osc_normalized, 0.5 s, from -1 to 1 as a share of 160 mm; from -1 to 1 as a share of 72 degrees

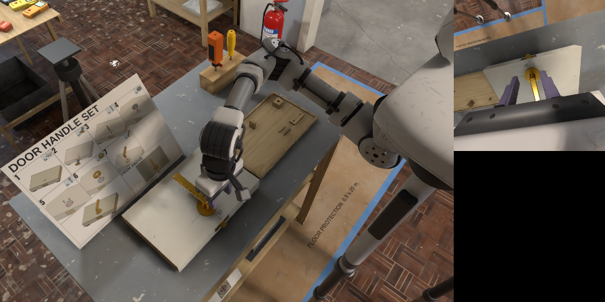R 414 403 183, 1 1 -100, -15 99 1, 44. Base. Camera 92 652 926, 45 -38 -81, -64 -77 0

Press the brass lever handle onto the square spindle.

[-0.089, -0.009, 0.061, 0.000, 0.000, 0.000, 0.20, 0.000, 0.000, 0.000]
